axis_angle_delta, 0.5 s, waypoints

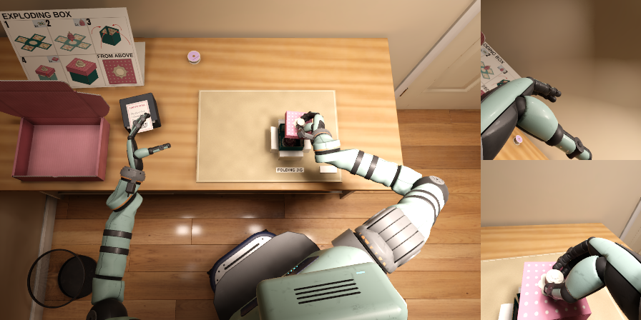R 399 -398 931, 57 24 -79, 34 -94 -4, 19, tips 13 22 104, 18 54 105, 3 53 105. L 552 18 1168, 0 -99 15, -99 -1 -11, 81, tips 13 10 103, 18 -89 104, 3 -89 105. Base. Camera 149 46 2114, 21 -16 -96, -59 -81 1

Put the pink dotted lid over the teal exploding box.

right position: -0.3 1.5 -0.5; rotation: 0.98 0.12 0.14 1.0; gripper: 0.4; thumb: 0.0 0.9 -0.2; index: 0.0 -0.5 -0.2; middle: 0.1 -0.4 -0.1
left position: 0.0 0.0 0.0; rotation: 0.08 -0.99 0.11 0.1
base: 0.0 0.0 0.0
